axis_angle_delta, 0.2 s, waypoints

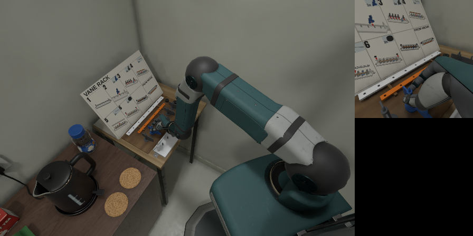R 586 280 52, 23 68 -70, 94 -33 0, 1, tips 15 35 125, 16 59 126, 6 44 74. Base. Camera -9 342 878, 59 -20 -79, -32 -95 0

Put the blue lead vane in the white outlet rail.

position: 0.1 0.0 0.1; rotation: 0.34 0.36 0.87 0.1; gripper: 0.0; thumb: 0.0 0.4 -0.1; index: 0.1 -0.4 -0.1; middle: 0.0 0.0 -0.1
base: 0.0 0.0 0.0
